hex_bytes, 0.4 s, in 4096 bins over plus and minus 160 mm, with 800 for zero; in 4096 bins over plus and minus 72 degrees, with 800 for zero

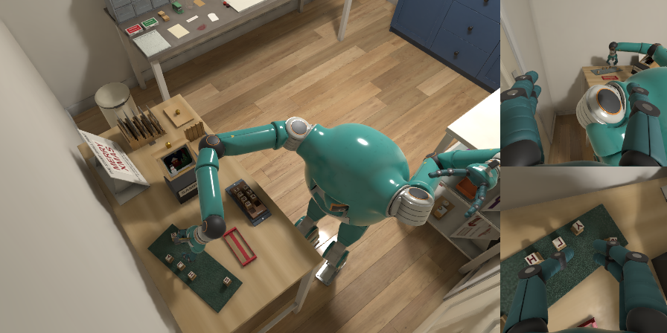R -276 1164 429, -57 82 3, -29 -24 93, 28, tips 0 -23 145, 12 22 146, -12 22 147. L 572 934 505, -89 9 -45, -45 2 89, 126, tips 0 75 145, 12 -74 147, -12 -74 147. Base. Camera 1245, -3 84 55, 100 3 0

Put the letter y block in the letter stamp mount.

9C97F79C06B176AA44C82800800800800800800800800800800800800800800800000800800800800800800800800800800800800
